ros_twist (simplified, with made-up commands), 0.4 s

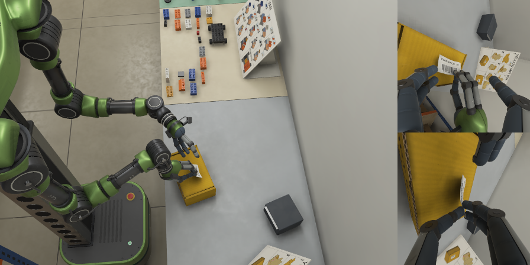R 523 -42 934, 69 13 -71, 59 47 66, 0, tips 0 -5 144, 12 5 146, -12 6 146. L 523 20 991, 44 -64 -64, 41 -49 77, 95, tips 0 56 145, 12 -55 146, -12 -55 147. Base. Camera 544 -686 2419, 1 49 -87, 100 -7 -3

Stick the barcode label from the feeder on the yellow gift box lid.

right_twist: {linear: {x: -0.012, y: -0.019, z: -0.044}, angular: {x: 0.00, y: 0.00, z: 0.00}}
right_gripper: {position: 0.000}
right_thumb: {thumb_x: 0.000, thumb_y: 0.000, thumb_z: 0.000}
right_index: {index_x: 0.000, index_y: 0.000, index_z: 0.000}
right_middle: {middle_x: 0.000, middle_y: 0.000, middle_z: 0.000}
left_twist: {linear: {x: 0.035, y: -0.093, z: -0.062}, angular: {x: -0.09, y: -0.05, z: 0.00}}
left_gripper: {position: 0.095}
left_thumb: {thumb_x: 0.000, thumb_y: 0.000, thumb_z: 0.000}
left_index: {index_x: 0.000, index_y: 0.000, index_z: 0.000}
left_middle: {middle_x: 0.000, middle_y: 0.000, middle_z: 0.000}
cmd_vel: {linear: {x: 0.000, y: 0.000}, angular: {z: 0.000}}
